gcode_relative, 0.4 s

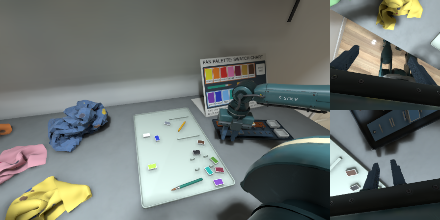R 324 -466 53, 0 -1 -100, -69 -73 1, 26. L 284 210 283, 0 0 -100, 0 -100 0, 110. Base. Head -30 36. Camera 105 -44 479, 70 -40 -59, -50 -87 0

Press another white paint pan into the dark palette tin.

T1 G91 G1 X-19.8 Y63.1 Z0.1 A0.2 B0.0 C30.7 S25.8
